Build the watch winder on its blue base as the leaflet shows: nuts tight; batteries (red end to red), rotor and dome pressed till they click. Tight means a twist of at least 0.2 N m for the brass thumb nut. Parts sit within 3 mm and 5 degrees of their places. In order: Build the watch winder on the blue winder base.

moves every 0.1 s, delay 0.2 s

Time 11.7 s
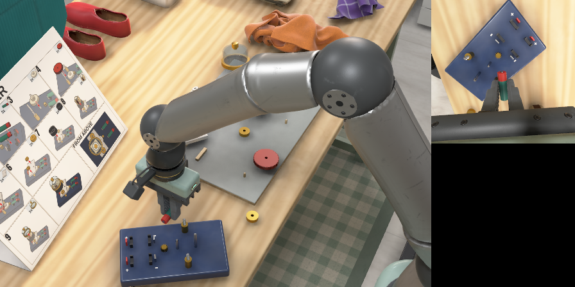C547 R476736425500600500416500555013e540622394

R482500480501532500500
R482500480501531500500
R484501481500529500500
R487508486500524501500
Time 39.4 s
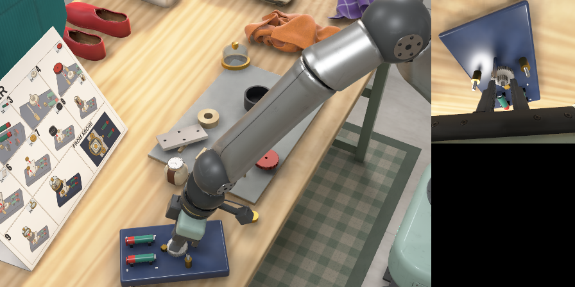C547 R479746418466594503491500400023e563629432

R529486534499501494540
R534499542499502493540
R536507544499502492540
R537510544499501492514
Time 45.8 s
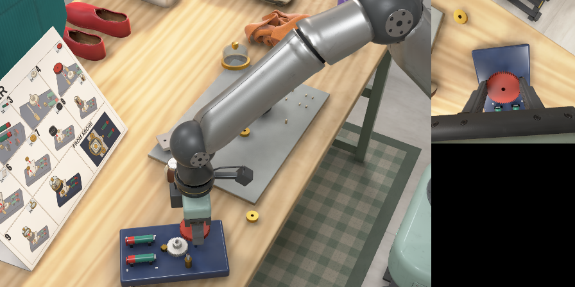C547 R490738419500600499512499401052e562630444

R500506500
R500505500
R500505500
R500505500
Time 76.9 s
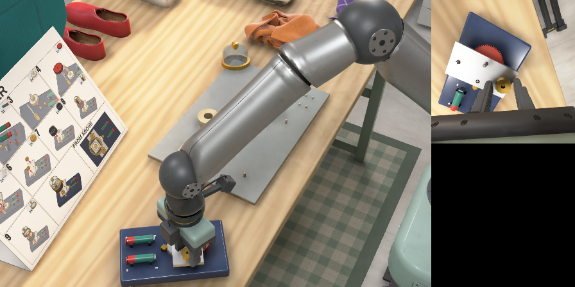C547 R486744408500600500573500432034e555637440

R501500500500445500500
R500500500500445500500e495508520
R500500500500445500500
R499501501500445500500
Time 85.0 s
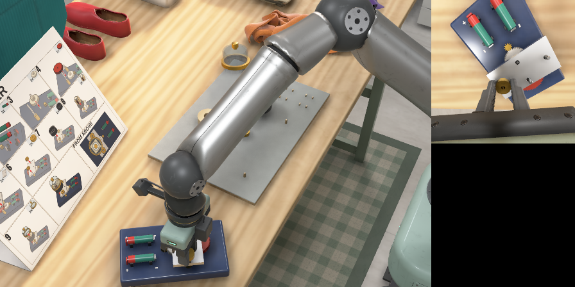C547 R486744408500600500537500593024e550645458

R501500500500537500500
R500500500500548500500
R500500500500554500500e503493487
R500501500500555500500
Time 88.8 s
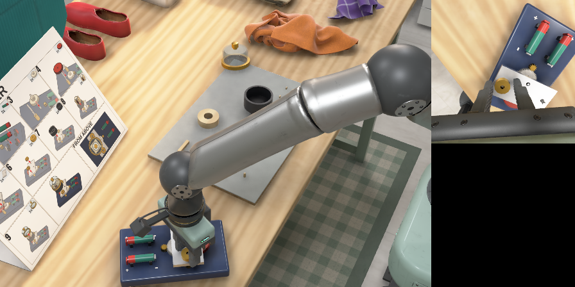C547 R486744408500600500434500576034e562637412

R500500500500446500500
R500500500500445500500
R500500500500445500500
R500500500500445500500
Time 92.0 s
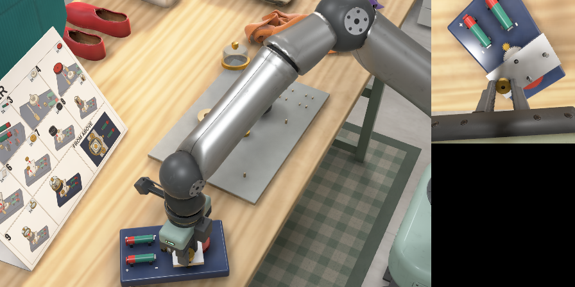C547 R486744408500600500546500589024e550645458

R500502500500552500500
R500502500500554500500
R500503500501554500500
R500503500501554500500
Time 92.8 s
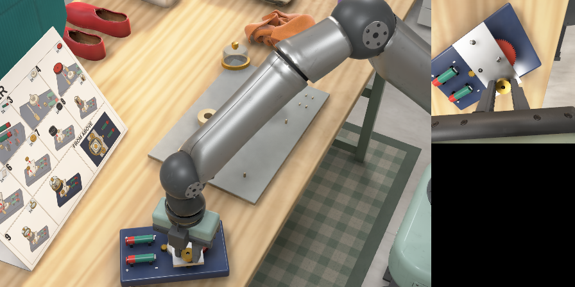C547 R486744408500600500590500457024e554638445

R500503500500554500500
R500503500500554500500
R500503500500554500500
R500503500500554500500
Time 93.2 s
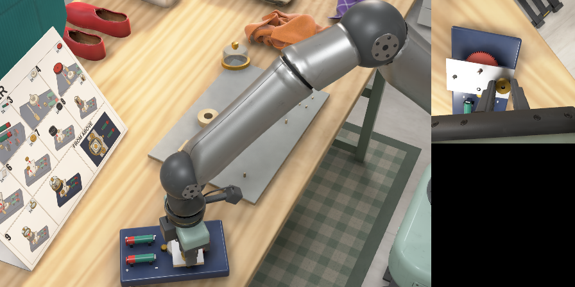C547 R486744408500600500530500405024e556636437

R500503500500554499500
R500503500500554499500e502501487
R500503500500550500500
R500502500500543500500
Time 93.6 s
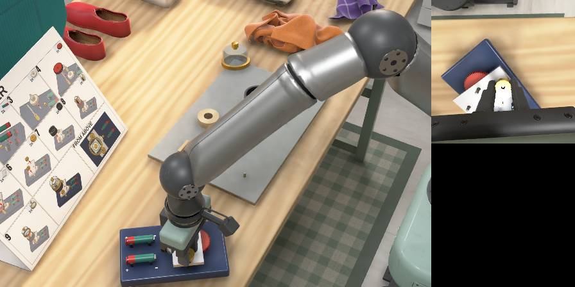C547 R486744408500600500450500413024e558635430

R500502500500537500500
R500502500500535500500
R500502500500534500500
R500502500500532500500
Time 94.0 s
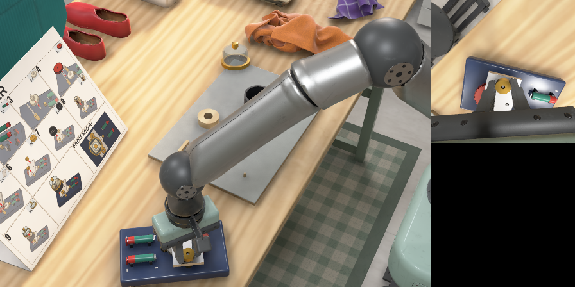C547 R486744408500600500409500459024e559635425

R500502500500530500500
R500502500500529500500
R500502500501528500500
R500502501501528500500
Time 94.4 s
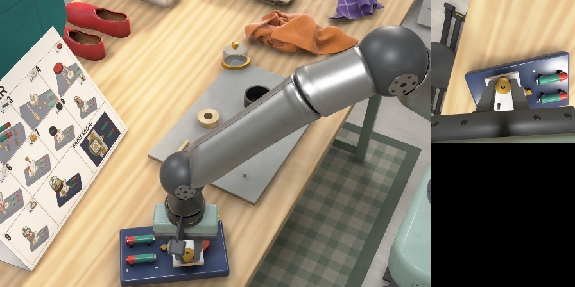C547 R486744408500600499400500505024e560636420

R500502500500522500500
R500502500500511500500
hold
hold
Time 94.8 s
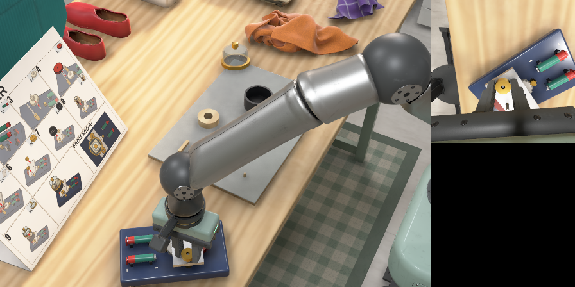C547 R486744408500600500407500537025e561636417

R500502500500502500510
R500502500500502500509
hold
hold
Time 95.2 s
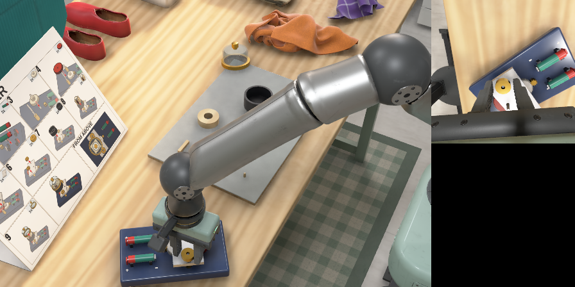C547 R486745408500600500408500538034e561636416

hold
hold
R500493501
R500485502500499500500
R502476508500495500500
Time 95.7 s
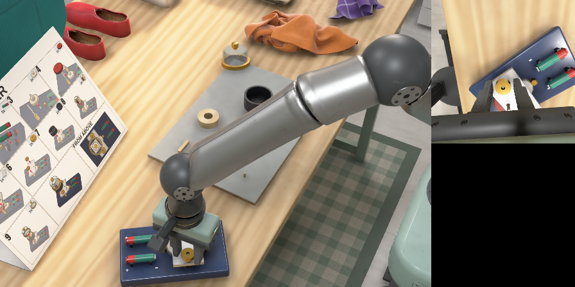C547 R486745408500600500408500539033e561636416

R505472516500489500505
R509483528500482500500
R513498538500476499500
R514506544500472499500
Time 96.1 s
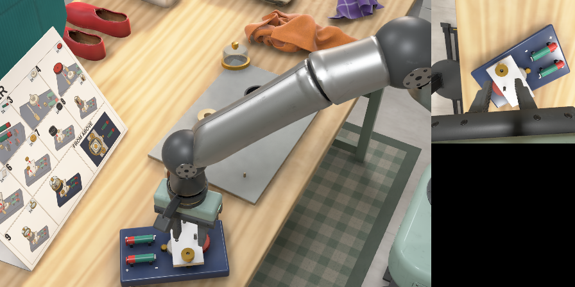C547 R487734413499600500404499527038e565631420

R515507546500470500500
R515508546500469500500
R515508547500469500500
R515507547500470500500
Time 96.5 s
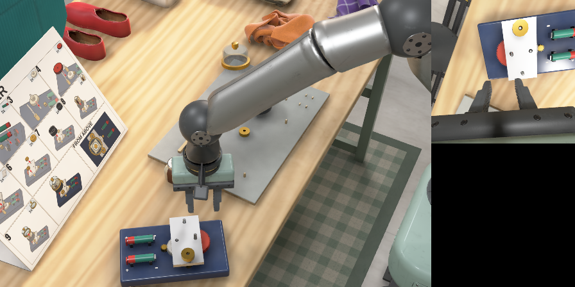C547 R493737433500600500401500484038e567627431

R515507546500470500500
R515508546500469499500
R515508546500469499500
R515507547501470500500
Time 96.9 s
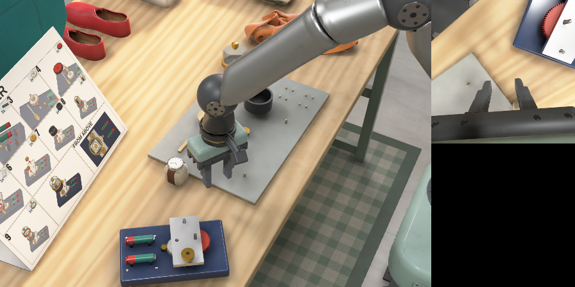C547 R499740454500600500419500441038e569624444

R515507547501470500500
R515508546500470500500
R515508546500470500500
R514507545500470500500
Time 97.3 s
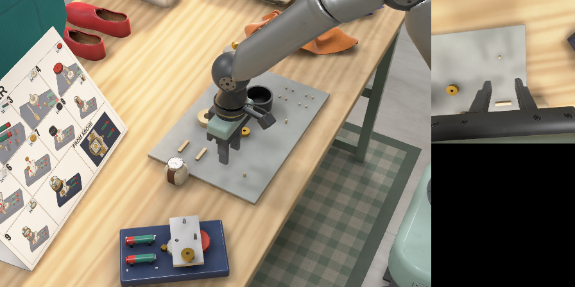C547 R506744475500600501455501411038e571624457

R513507542500472499500
R511506535501477500500
R509504527501482500500
R506503518500488500500
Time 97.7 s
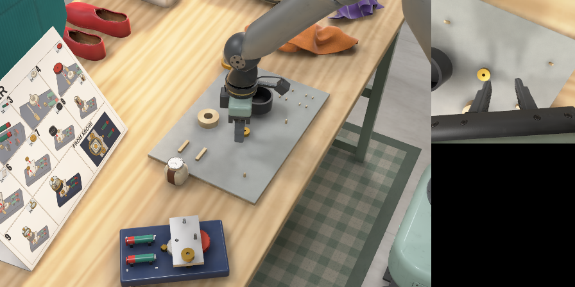C547 R511747494500600500497500400038e573626471

R503502511500493500500
R502501505
hold
hold
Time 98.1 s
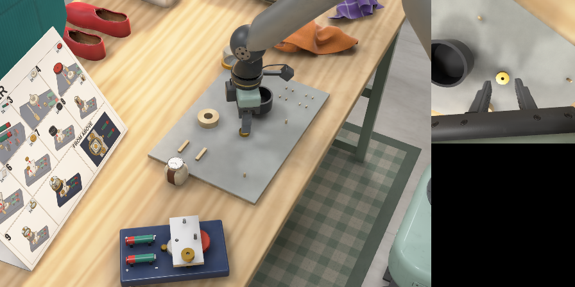C547 R514748502500600501513501401038e575627477

hold
R500500500500498500500
R500500500500496500500
R500501500500492500500
R500502500500488500500
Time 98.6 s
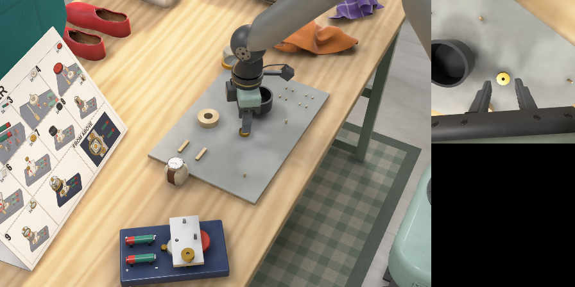C547 R514748502500600501514501401038e575627477

R500504500499483500500
R500504500499480500500
R500504500500480500500
R500504500500481500500
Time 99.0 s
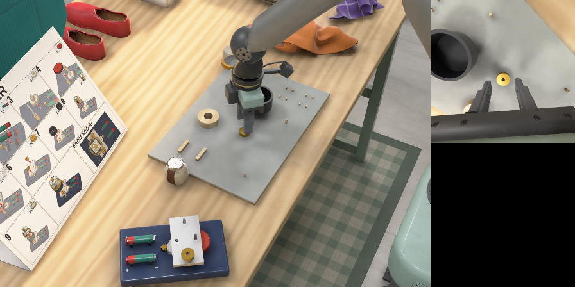C547 R514749502500600500532500405038e575628479

R500508500499485500500
R500510500499490500500
R500511500500495500500
R500510500
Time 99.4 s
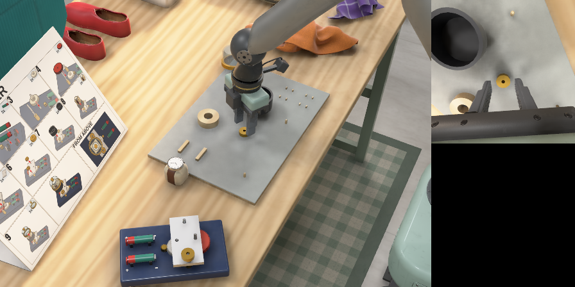C547 R514751502500600500557500418038e576630482

R500506500
R500502500500500500462
hold
hold
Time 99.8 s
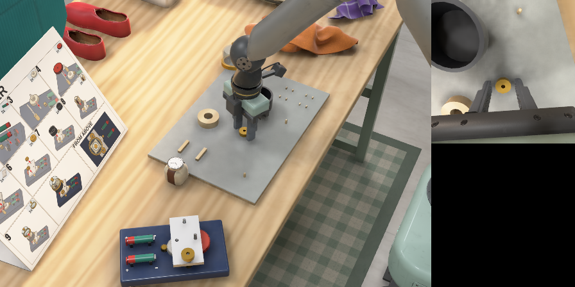C547 R514755502500600499561500421038e574632484

hold
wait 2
R500493500
R499484499500499500500
R497473494500495500500
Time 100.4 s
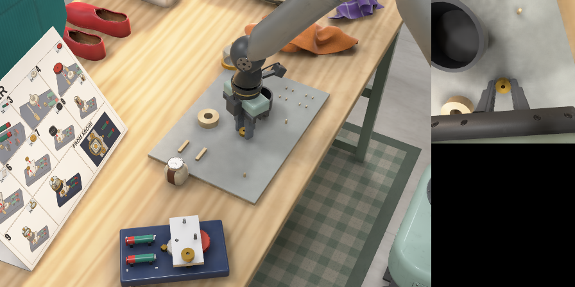C547 R514755502500600499561499421024e574632484

R494467487500489500500
R490475477500481500500
R486488469500475500500
R484494465500471500500
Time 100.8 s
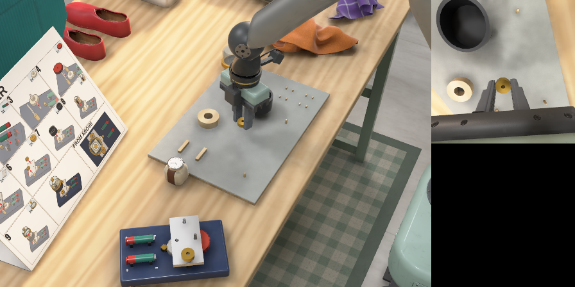C547 R512743498500600500570500429024e578627481

R484494463500469500500
R483495463500469500500
R483495463500469500500
R484495463500469501500
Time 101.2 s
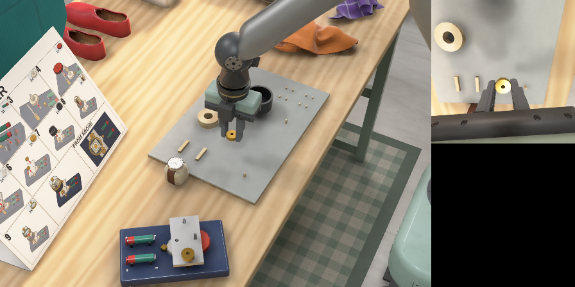C547 R505740482500600500594500467024e577626477

R483494462500470501500
R483494463500470500500
R483495463500469500500
R484495463500469500500
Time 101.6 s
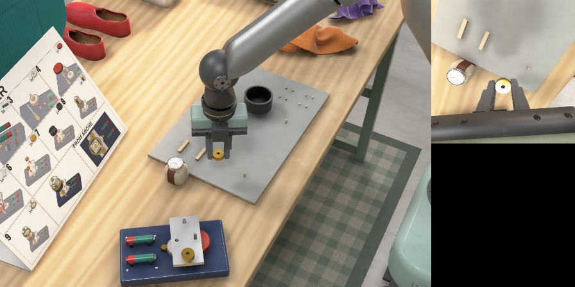C547 R498738465500600500599500514024e573628475

R483494463500469500500
R483494463500469500500
R484495463500470500500
R484495464500471500500
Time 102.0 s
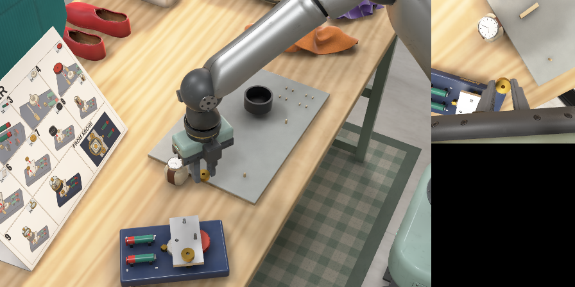C547 R491735448500600500581500559024e567631472

R485496467500472500500
R487504473500477500500
R491511479499483501500
R495515489499491501500
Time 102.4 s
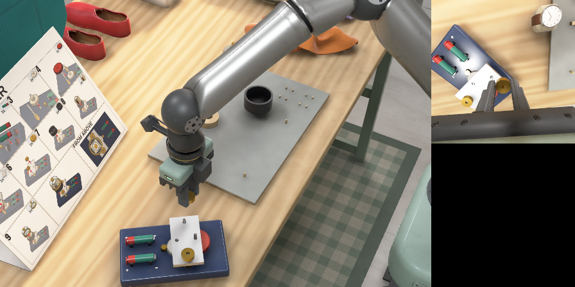C547 R484734433500600500548500588024e560637468

R499515496500497500500
R499510500
R500503500
hold
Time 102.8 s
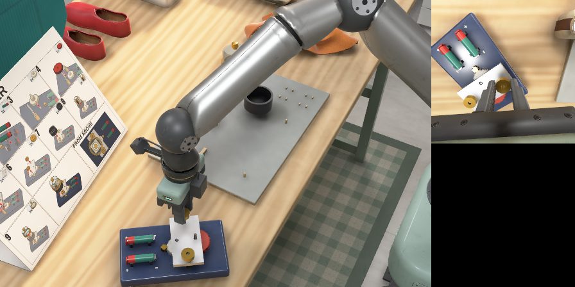C547 R483740428500600500537500593024e555642467

hold
hold
R501502500
R501505500501500499500
R500506500
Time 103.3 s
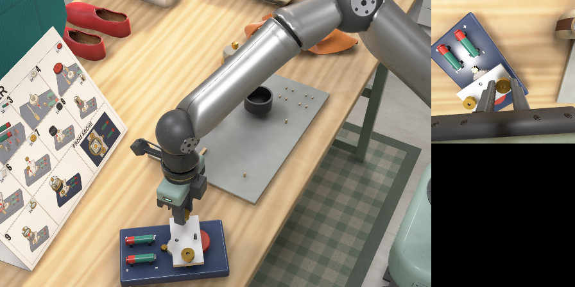C547 R483740428500600500537500593024e555642467

R500505500
R500504500
R500504500
R500502500
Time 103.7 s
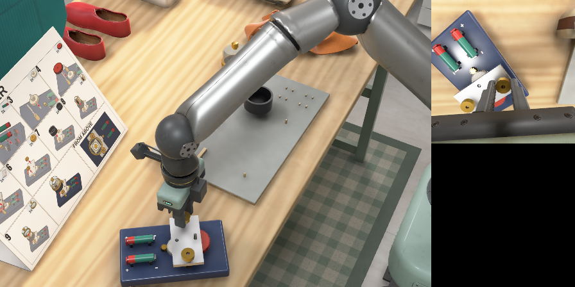C547 R483742429501600501537499593024e554643467

R500500500
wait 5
R500501499499516500500
R500501499499533501500
R500501499500545501500
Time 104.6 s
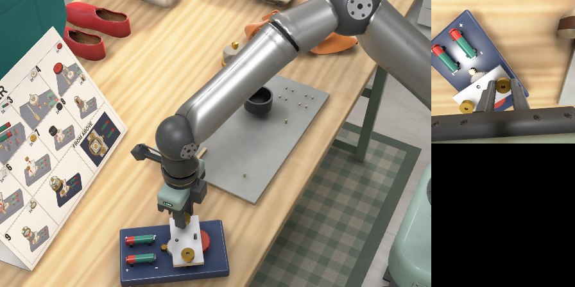C547 R483743429501600501540499591024e553643467

R500501499500552500500
R500501499500556500500
R500501500500557500500
R500501500500557500500
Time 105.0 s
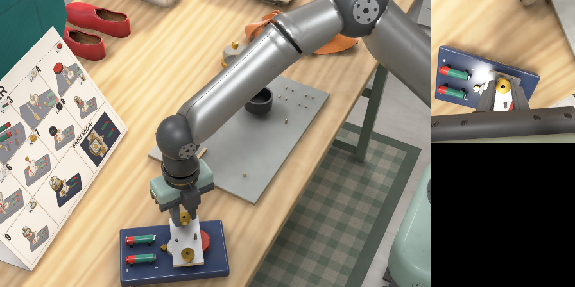C547 R483743429500600500591500542024e554640461

R500501500500557500500
R500501500500556500500
R500502500500556500500
R500502500500557500500
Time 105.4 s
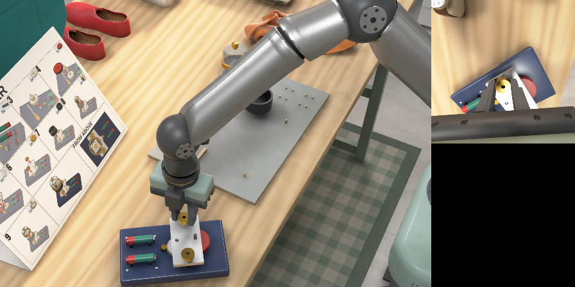C547 R483743429500600500590500457024e556637453

R500502500500557500500
R500502500501557500500
R500502500501556500500
R500502500500556500500
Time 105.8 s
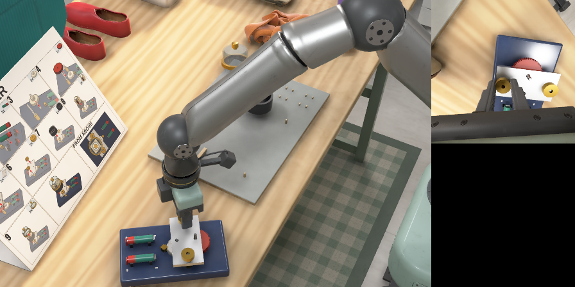C547 R483743429500600500525500403024e557635445

R500502500500557500500
R500502500500557500500
R500502500500557500500
R500502500500557500500
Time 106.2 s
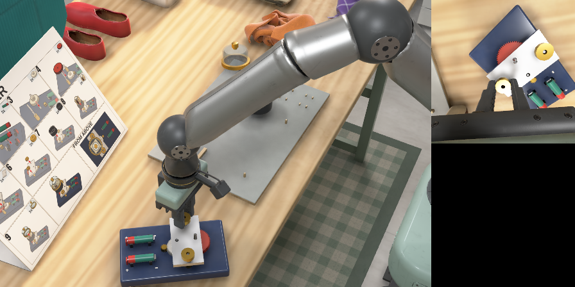C547 R483743429500600500442500418024e558634437

R500502500500556500500
R500502500500556500500
R500502500500557500500
R500502500500557500500
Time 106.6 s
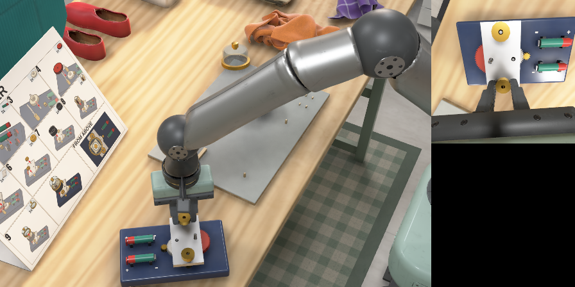C547 R483743429500600500400500492024e559635429

R500502500500555500500
R500501500500548500500
R500501500500538500500
R500501500500522500500
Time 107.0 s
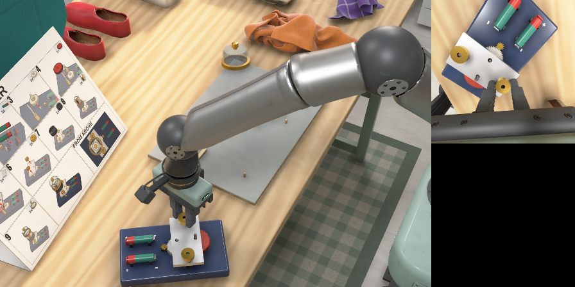C547 R483743429500600500428500569024e559636421

hold
hold
R500501500500500500510
hold
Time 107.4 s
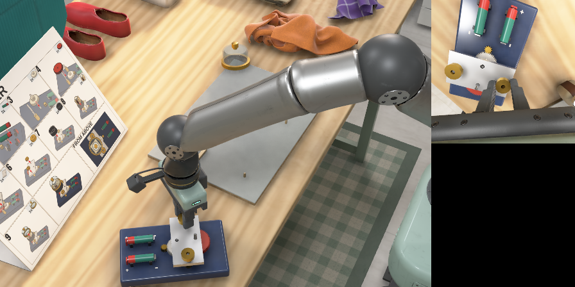C547 R483743429500600500449500586024e559637418

hold
hold
R500500500500497500500
R500500500500485500500
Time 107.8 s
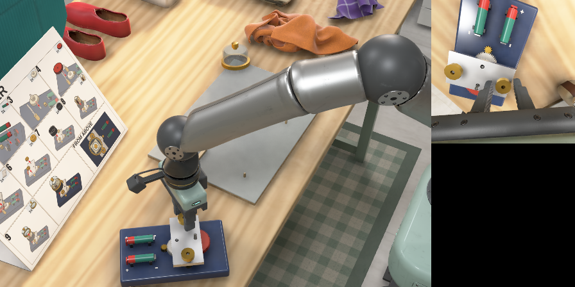C547 R483744428500600500449500586034e559637418

R500499500500470500500
R500499500500457500500
R500500500500448500500
R500500500500445500500
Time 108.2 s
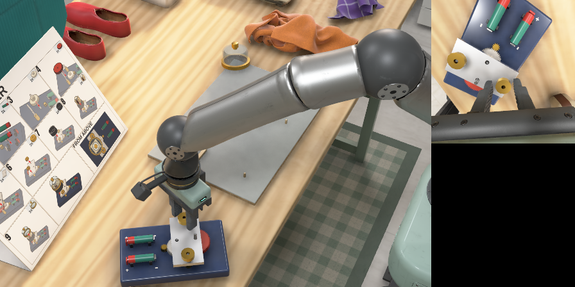C547 R483743428500600500424500566034e559637420

R500500500500445500500
R500500500500445500500
R500500500500445499500
R500500500500445499500
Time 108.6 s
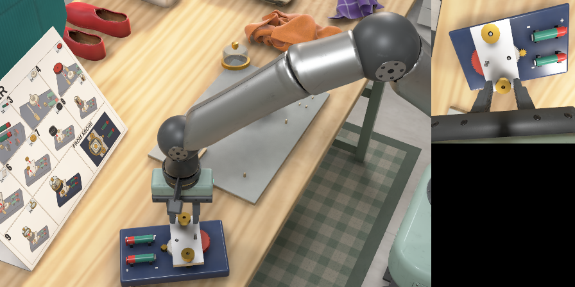C547 R483743428499600500401500487034e559635427

R500500500500445500500
R500500500500445500500
R500500500500445500500
R500500500500445500500
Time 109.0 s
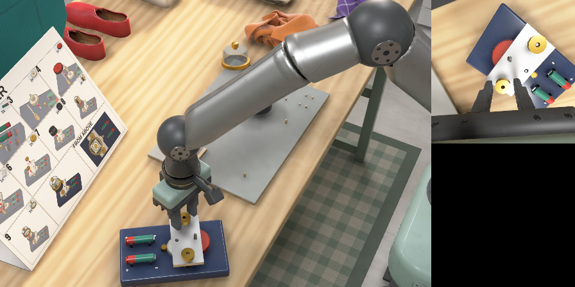C547 R483743428500600500444500417034e558634435

R500500500500445500500
R500501500500445499500
R500501500500445499500
R500500500499445500500
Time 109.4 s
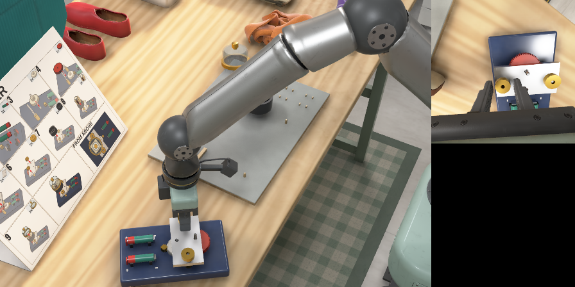C547 R483743428499600500525500403034e557635443

R500499500499445500500
R500500500500445500500
R500501500500445500500
R500500500500444500500
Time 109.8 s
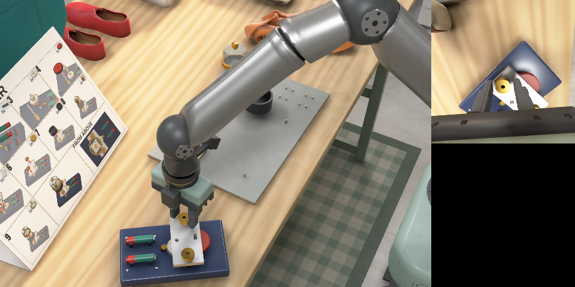C547 R483743428500600500589500455034e556636451

R500500500500445500500
R500500499500445500500
R500500500499446500500
R500500500499453500500
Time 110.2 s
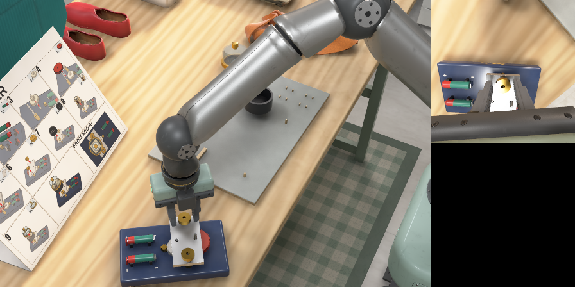C547 R483743428501600500593499538034e555639459

R500500500500463501500
R500500500500479500500
R500501500500494500466
hold
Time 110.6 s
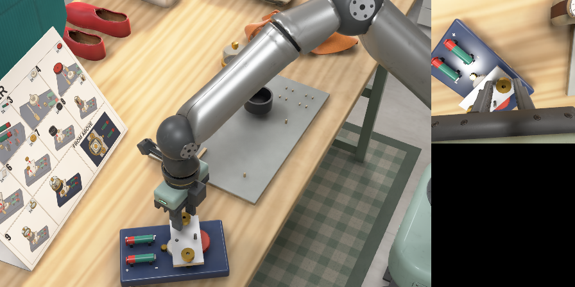C547 R483743428500600500551500586034e554642465

R501499500500500500500
hold
R500500500
hold
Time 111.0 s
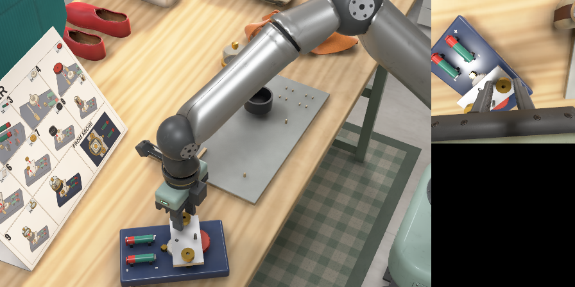C547 R483743429500600500549500587026e554642465

R499500500500503500500
R500501500500516500500
R500501500500530500500
R500501500500543500500
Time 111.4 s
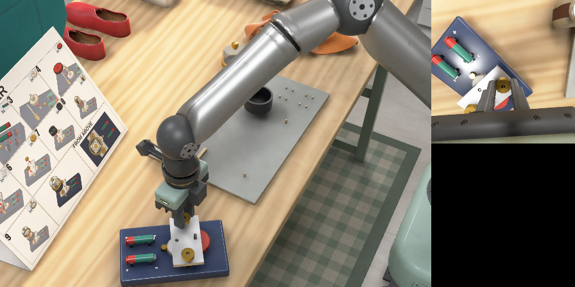C547 R483743429500600500554500584024e554642465

R500501500500552500500
R500501500500555500500
R500501500500555500500
R500501500500555500500
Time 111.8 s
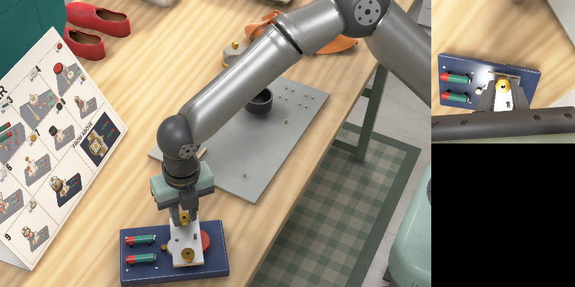C547 R483743428500600500595500531024e555639460

R500501500500555500500
R500501500500555500500
R500501500500555500500
R500501500500555500500
